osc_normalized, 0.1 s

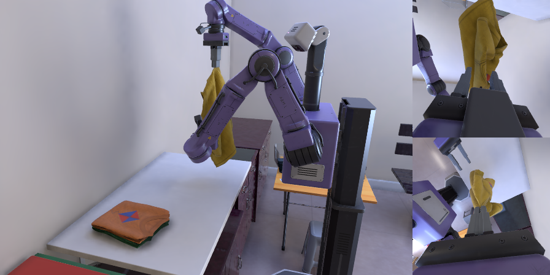R 435 -43 517, 0 0 -100, 95 -31 0, 2. L 419 97 254, 9 -99 -8, 100 9 0, 44. Base. Camera 99 1202 610, 28 -91 -30, -96 -29 0

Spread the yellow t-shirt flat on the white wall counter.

[0.000, 0.000, 0.000, 0.000, 0.000, 0.000, 1.00, 0.004, -0.046, -0.008, 0.000, 0.000, 0.000, 0.06, 0.000, 0.000, 0.000]
